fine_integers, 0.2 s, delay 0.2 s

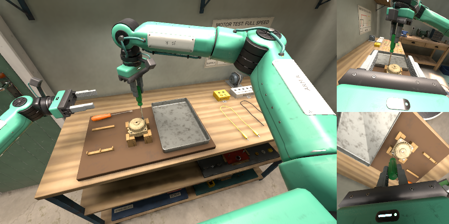R 612 -23 264, 1 -1 -100, -70 71 -1, 21. L 618 152 259, 0 -100 2, -100 0 0, 75. Base. Camera 137 -21 581, 71 -19 -68, -26 -97 0
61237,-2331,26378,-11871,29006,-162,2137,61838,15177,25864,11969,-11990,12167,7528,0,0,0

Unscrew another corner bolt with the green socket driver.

61243,-2273,27681,-2152,31258,-25,0,61844,15202,25848,11967,-11991,12169,7528,-3,10,1
